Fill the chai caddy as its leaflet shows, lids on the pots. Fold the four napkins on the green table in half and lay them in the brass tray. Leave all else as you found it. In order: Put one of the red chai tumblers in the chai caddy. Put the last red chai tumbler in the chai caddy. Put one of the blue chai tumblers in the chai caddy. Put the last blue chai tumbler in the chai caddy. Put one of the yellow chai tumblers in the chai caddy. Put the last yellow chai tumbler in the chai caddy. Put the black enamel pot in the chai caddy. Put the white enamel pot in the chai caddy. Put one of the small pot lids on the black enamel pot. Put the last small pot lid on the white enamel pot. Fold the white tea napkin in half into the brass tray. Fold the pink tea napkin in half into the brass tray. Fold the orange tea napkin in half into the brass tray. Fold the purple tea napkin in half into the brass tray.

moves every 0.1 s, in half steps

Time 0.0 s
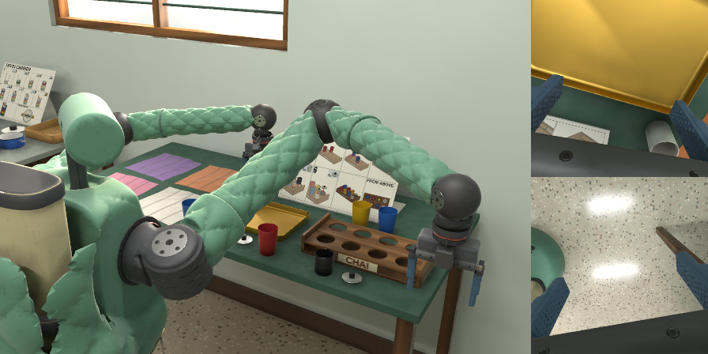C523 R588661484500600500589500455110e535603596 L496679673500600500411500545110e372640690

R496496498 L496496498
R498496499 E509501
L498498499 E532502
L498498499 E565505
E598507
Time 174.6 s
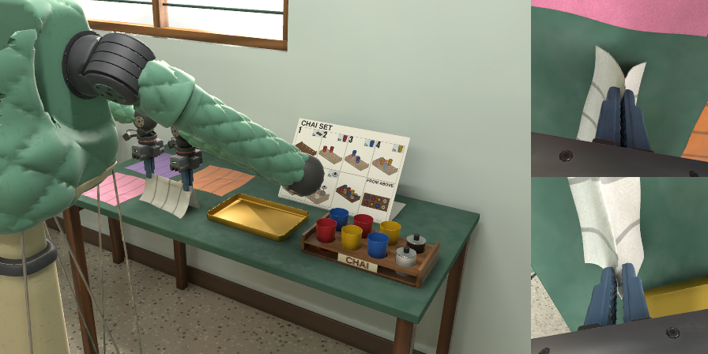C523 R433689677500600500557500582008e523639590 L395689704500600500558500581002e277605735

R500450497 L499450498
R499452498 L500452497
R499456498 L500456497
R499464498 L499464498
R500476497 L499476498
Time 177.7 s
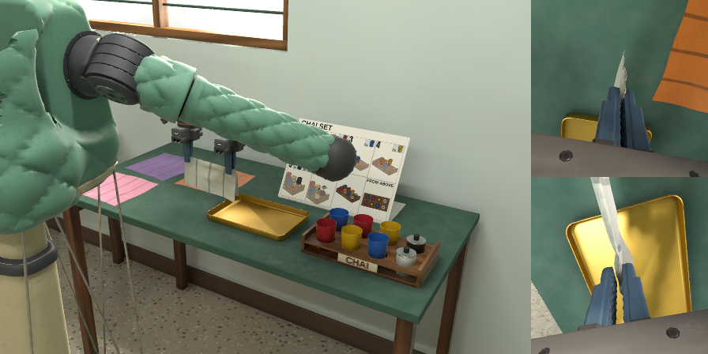C523 R472673674500600501555500583008e540618568 L433673700500600500555500584002e315603739

R577494486 L574496486
R575496488 L574496486
R574496486 L574494486499498498500
R574498486500498500500 L573496484e580504484
R574498486 L573498484
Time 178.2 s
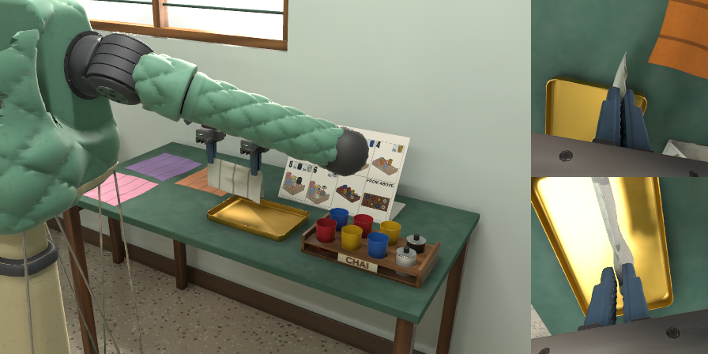C523 R493673671500600500554500584008e544609556 L454673696500600500554500584002e335605736

R575496488 L574498483
R575496485 L574496486502498499500
R577498486 L574498486
R572500487502498499500 L573500484
R569506487 L568506485
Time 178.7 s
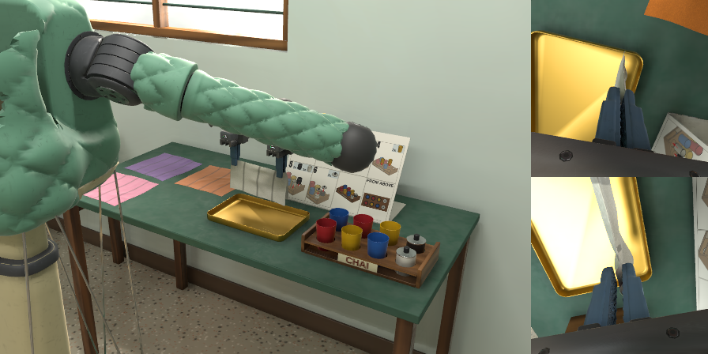C523 R514673668500600500553500585008e546603546 L475673692500600500553500585002e354606730

R555526490e501496494 L553524488e561512468
R533544494 L530544493e543518474
R512542499 L510546497
R500532500 L500534500
R497514500 L497514500
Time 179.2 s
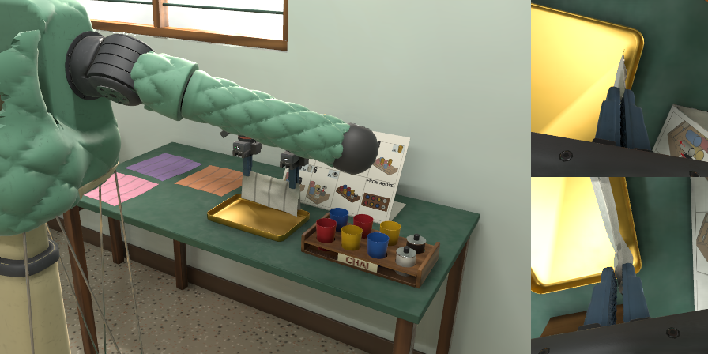C523 R522683667500600501553499585008e546603544 L483683691500600500553500585002e362610726

L496502498500498500500
hold
hold
hold
hold
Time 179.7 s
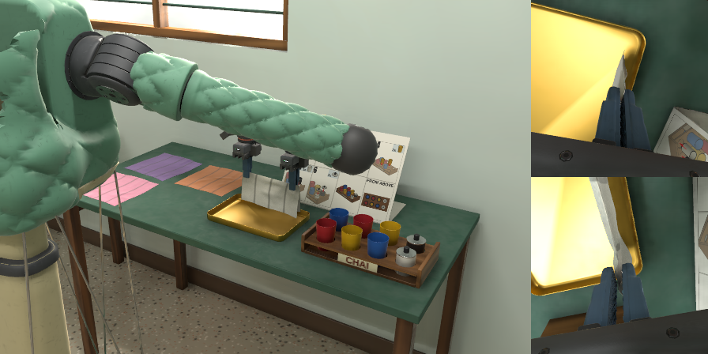C523 R522684666500600501553499585008e545603544 L483684691500600500552500585002e362610725

L497496502
R496496501
hold
hold
hold
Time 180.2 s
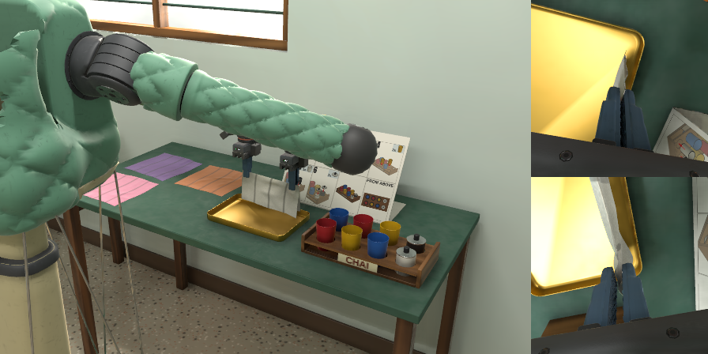C523 R522684667500600501553499585008e545604544 L483683691500600500552500585002e362610726

hold
hold
R495500496498498501500 L495500496
R493502493 L491506491500502500500
R491508487499500498500 L488512487
R487512482500500497500 L486514481502500499500
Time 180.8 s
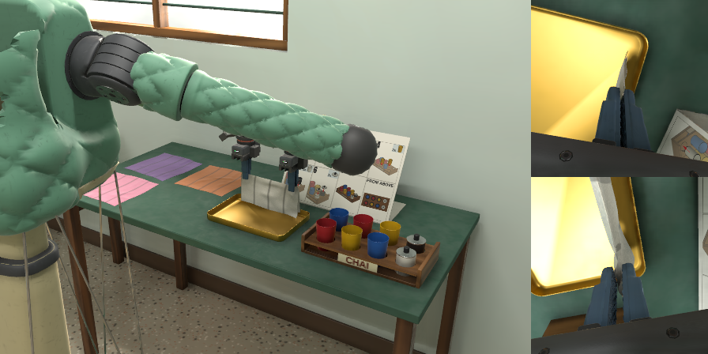C523 R521685665500600500552500585008e545604544 L482685690500600500553500585002e361611725

R485512479506500495500 L485512479506500495500
R485510479513500493500 L485510479511500492500
R484508477514500492500 L484508477513500491500
R485508479515500489500 L484510477516500491500
R485512479516500488500 L485512479516500491500
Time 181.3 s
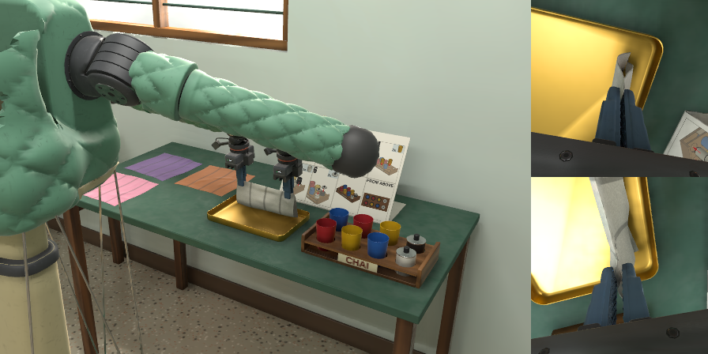C523 R518689660506599510552488585008e545602536 L478689684506599510553488584002e359613726

R486514481517500490500 L486512481517500490500
R488514479517500490500 L487514482516500488500
R487512482519500489500 L489514481518500487500
R487512482519500489500 L487514482519500489500
R487514482519500489500 L486514481519500489500
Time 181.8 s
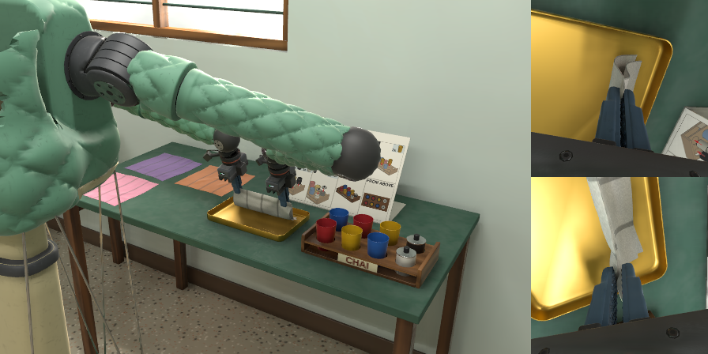C523 R515693655516595526550469581008e544600527 L476693679516595526550469581002e358615725

R487516482517500490500 L487514482519500489500e510506493
R487516482516500488500 L488514484519500489500
R488514484518500487500 L488514484517500490500
R488516484519500489500 L487518485516500488500
R485516483519500489500 L487518485518500487500
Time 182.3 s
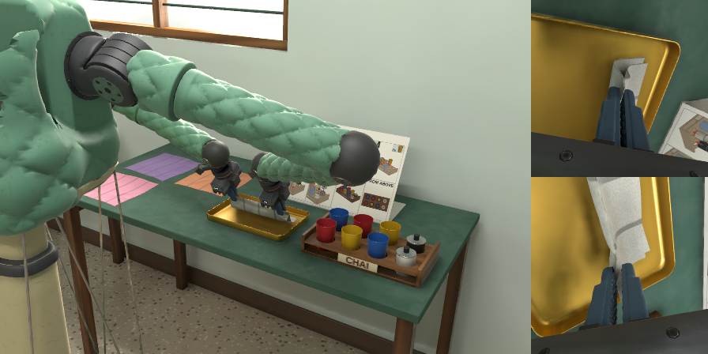C523 R512698651525587541546452574008e542601521 L473698675526587541546451574002e359618723

R487516485517500490500 L487518485519500489500
R488518484516500488500 L489518485517500490500
R489518485516500488500 L491518487517500490500
R491520487515500489500 L489520485516500491500
R492518489513500493500 L491518487511500492500
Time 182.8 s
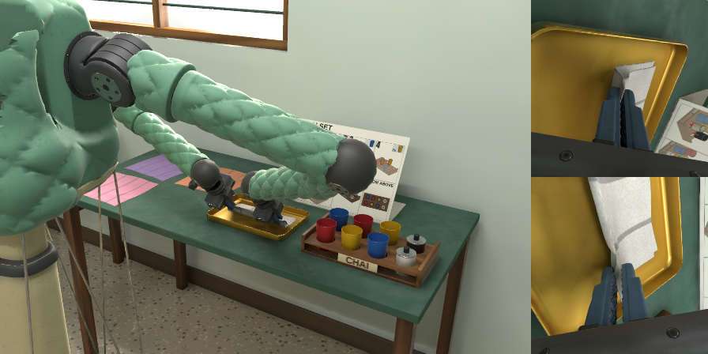C523 R510704647533577554540437566008e540604516 L471704671534577554541436565002e361623720

R493514490509500496500 L491514491506500495500e512510489
R494510492 L494508495e510504493
L496502498502498499500e508502494
hold
L497498500
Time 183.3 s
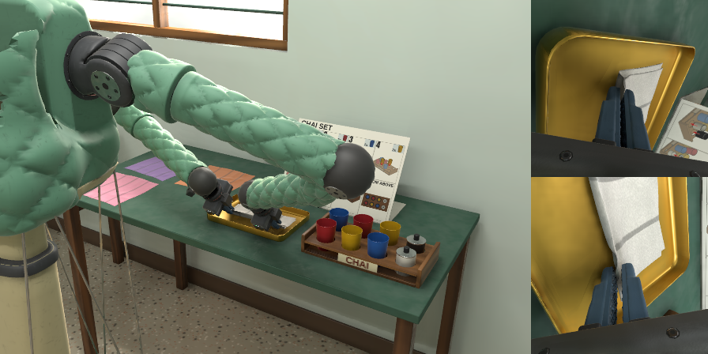C523 R509706645535575557539433563008e539605515 L470706670535574557539433563002e362624718

hold
hold
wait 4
R498496497499500498515 L497496500500502500520
L497494500
R497494500 L497492500
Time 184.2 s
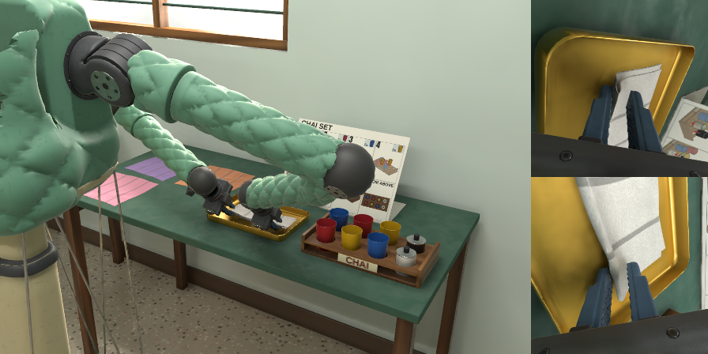C523 R509706645535575556539434564023e539605515 L470706670535575556540433563022e362624719

R498492501 L496490498
R497492500
R497494500 L497494500
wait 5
L499498498
hold
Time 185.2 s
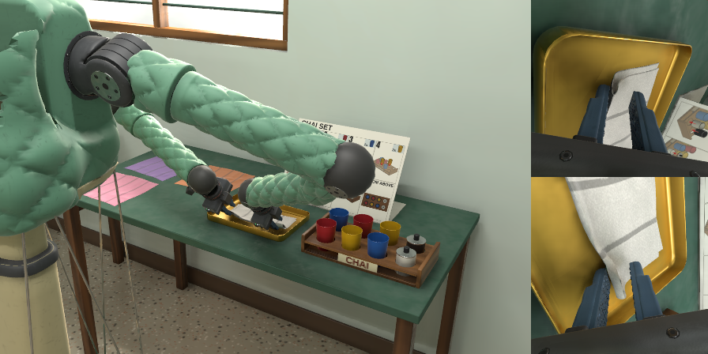C523 R509705645535575556539434564023e539605515 L470705670535575557540433563022e362624719

L498496497
hold
hold
R494494492 L495498496
R491494487501500502500 L493498490500498500500
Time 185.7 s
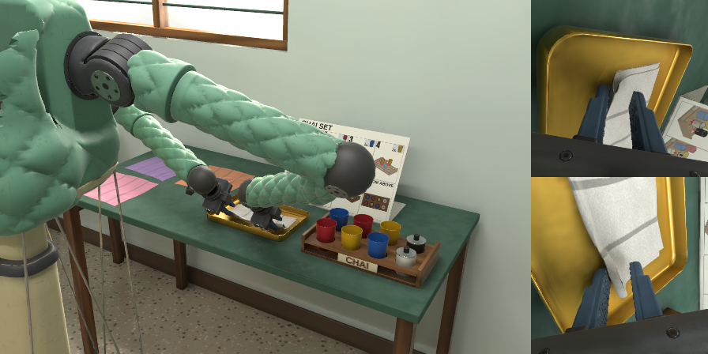C523 R509705644535575556539434564023e539604515 L469705669535575557540433563022e362624719

R486496481 L487498482
R484494477500500500508 L482494476500500500508
R482488476498500501500 L482488476498500501500
R484482477495500504500 L485482479495500504500
R488474484491500504500 L488474484492500506500
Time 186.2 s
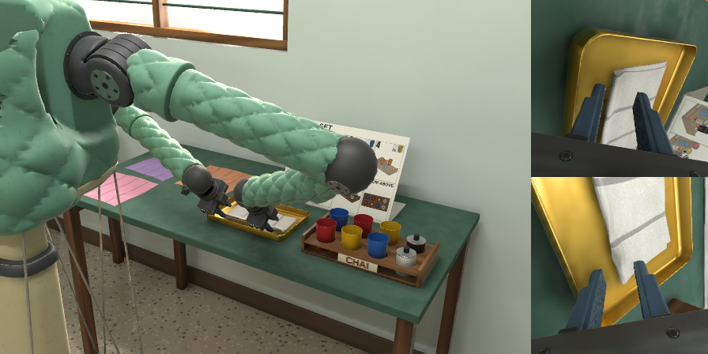C523 R505703639533577555541436565031e539601512 L466703663534577555540436565030e361625718

R493468490489500505500 L492468489489500505500e502486506
R494466492490500507500 L495466494489500505500
R494466492489500508500 L495466494489500505500
R491466491487500507500 L493466490489500508500
R493464493487500507500 L493464490489500508500
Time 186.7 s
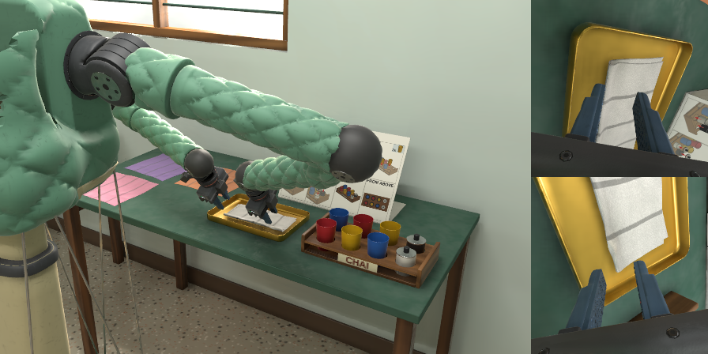C523 R504694637528584546544446571031e541594511 L465694661528584546544446571030e360622721

R494466492489500505500 L493468490489500505500
R494470492490500507500 L493470493491500504500
R494476495492500506500 L495476496494500505500
R495482496 L496482498494500505500
R498488497 L496490498
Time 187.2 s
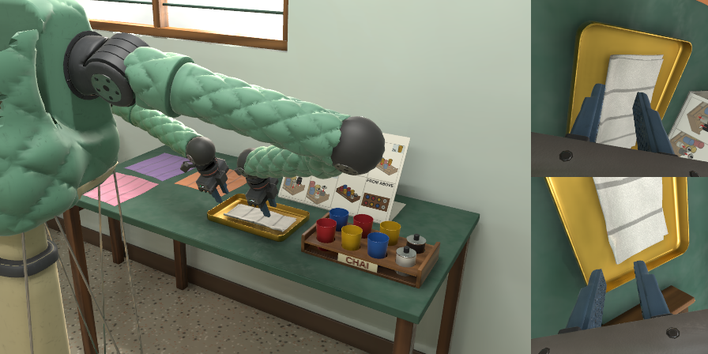C523 R503688635525588541547453575031e542590511 L464689660525588540547453575030e359620722

R499494498498500501500
hold
hold
R481496509499500498525 L483496507498500501525
R462496520496500501500 L467494516497500502500e475490516
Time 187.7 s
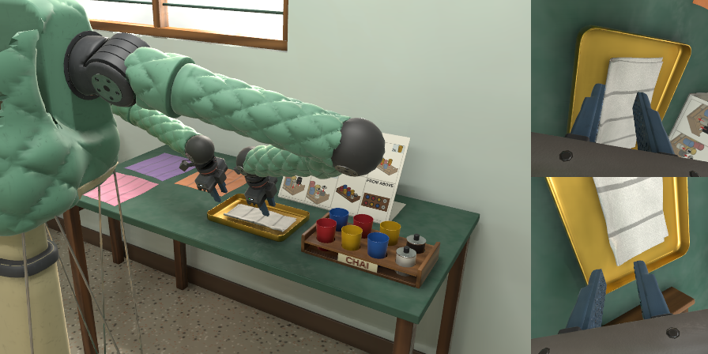C523 R501688637524589539547454575031e542591512 L462688661524589539547454575030e358619723

R441496535492500503500e503556552 L445494533494500505500e451486528
R427494543491500504500 L427494543490498507500e429484534
R416492551489498505500 L415494549487498507500e411484537
R410492553489500508500 L412492552487500507500e403480536
R407494553489500508500 L410494553487500507500e400476533
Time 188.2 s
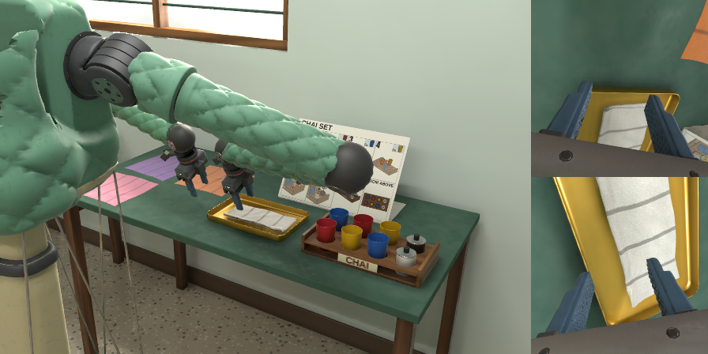C523 R481687649519593531549464579056e541609529 L442687673519593530549464580055e336615732

R410492550487500507500 L412492552490500507500
R412494552487500507500 L412494549489500508500
R412494552487500507500 L410494550489500508500
R412496552489500505500 L412496552487500507500
R410496553489500505500 L410498553487500507500e397466511
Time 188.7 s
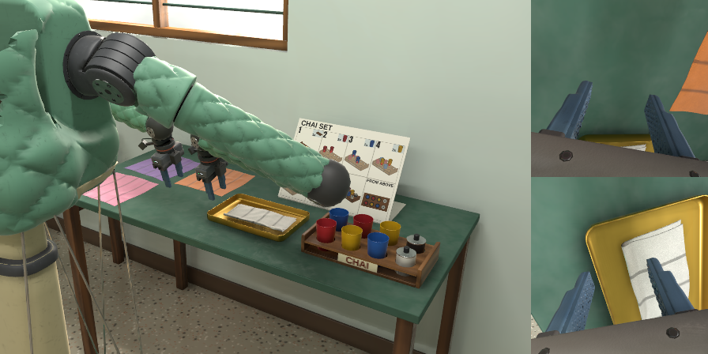C523 R457686663513597520551476583056e534630556 L418686687513597520551476583055e308608738

R408500554489500508500 L410500553489498508500
R410500553489500508500 L412500552489498508500
R413502551489500505500 L412502552490500507500
R412504552491500504500 L412504552491500504500
R413506553495500504500 L412506552492500503500e403470486
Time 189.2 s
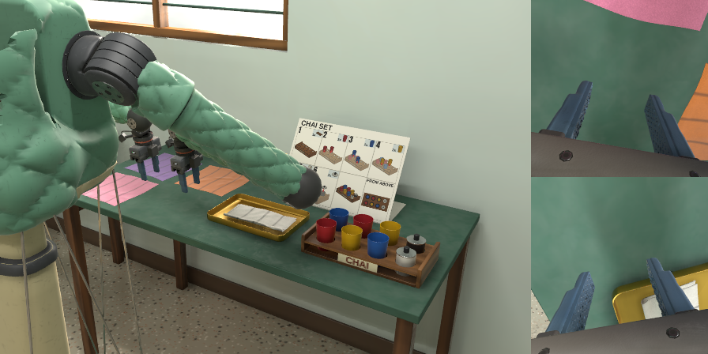C523 R433688678507599510552487585056e521645583 L394688702507599511551487585055e279600737

R413508553497500502500 L411508555495500504500e409468484
R414510552495500504500e437530590 L413510553495500504500e414472481
R414510552495498504500 L414510552495500504500e418476475
R413512553497498502500 L414512552495500504500e421476473
R414516552497500502500 L416514551497500502500e430480472
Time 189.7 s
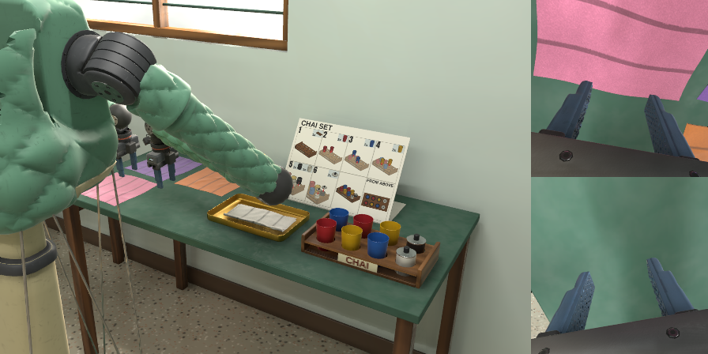C523 R410692693505600506551492585056e503654606 L371691717505600506552492585055e254592731

R416516551496500505500 L416516551497498502500
R418514550496500505500 L418516550495500504500
R418514550497500502500 L419514552496500505500
R417516553497500502500 L416514551496500505500
R422516549497500502500 L419514549497500502500e453484472
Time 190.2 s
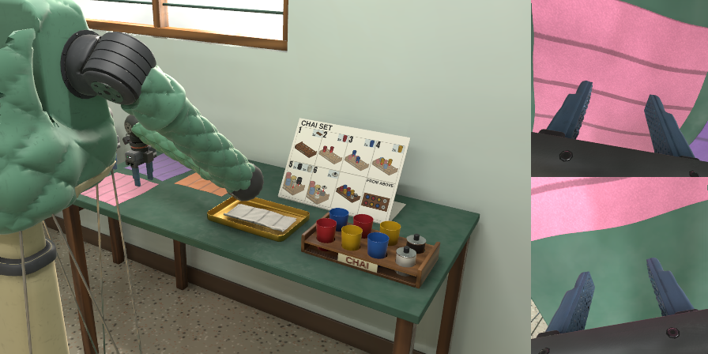C523 R387697707502600502552498586056e483659624 L348696731502600502552497585055e235587722

R427514546498500504500 L427514546497500502500e462482478
R441508535 L443510537
R462504523498500501500 L460506524498500501500
R481500511 L480500510
hold
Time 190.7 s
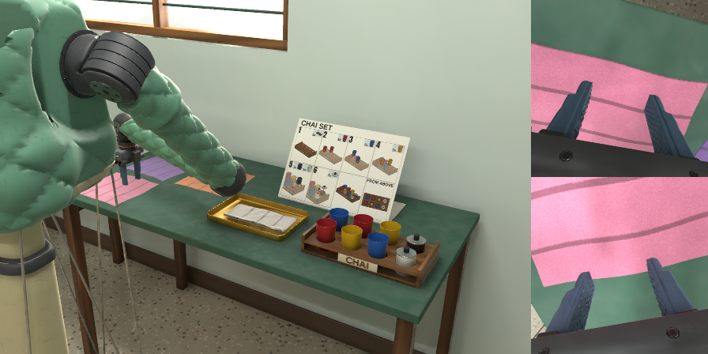C523 R376699715501600499552500586056e470660633 L336699738501600500552499586055e227583716

L502496496
hold
R500498497
hold
R500498497
R502498496 L503496498
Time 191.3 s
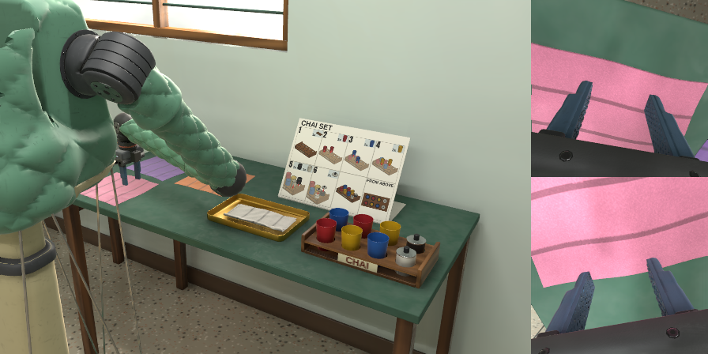C523 R376699714501600500552500586056e470660633 L336699738501600500552499586055e227583716

L505496496
hold
hold
hold
R500502497 L500502497
R502506499501500502500 L500506497
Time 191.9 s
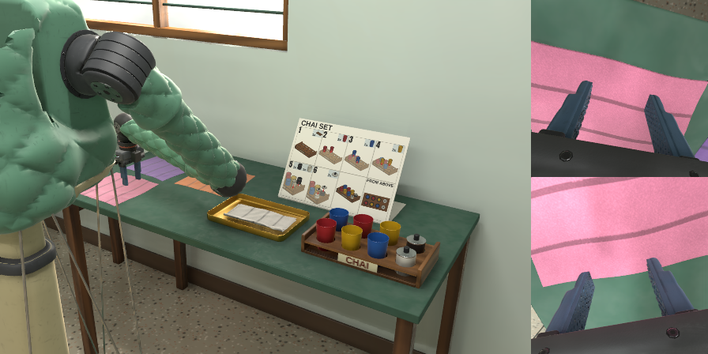C523 R376700714501600500552500586056e470660632 L337699738501600500552499586055e227584717

R502512499 L500514497500500503500
R503516498 L502518499
R503520498 L502520499
R502520499 L499520498
R499522498501500502500 L499522498
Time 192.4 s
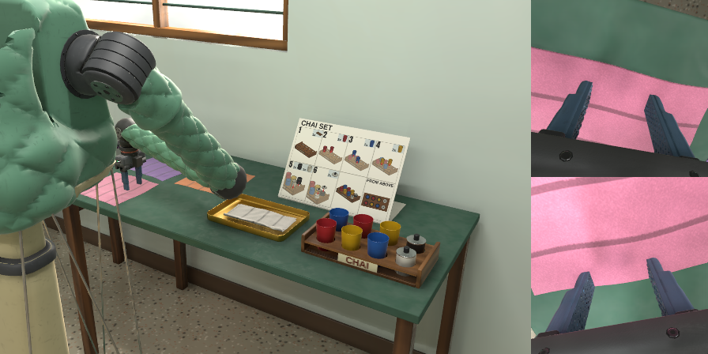C523 R376705715500600500552500586056e470661631 L337705738500600500552500586055e230586718

R500522497 L500522497
R502520496 L500522497
R500518497 L502518499
R500514497 L502514499
R502508499 L500508497
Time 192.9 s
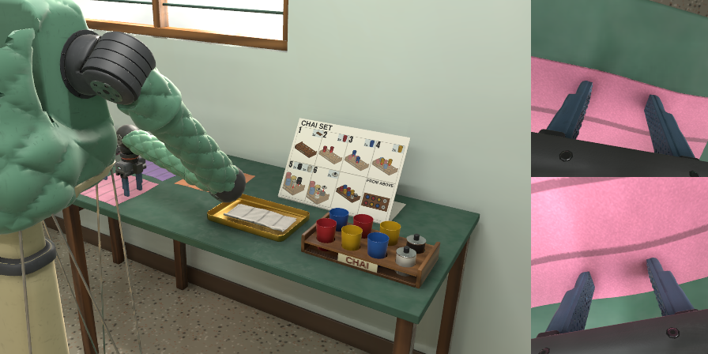C523 R376711715500600500552500586056e469663629 L337711738500600500552500585055e232589718

R502502499 L500502497
hold
hold
R502502499500500500493 L500502497500498500494
hold
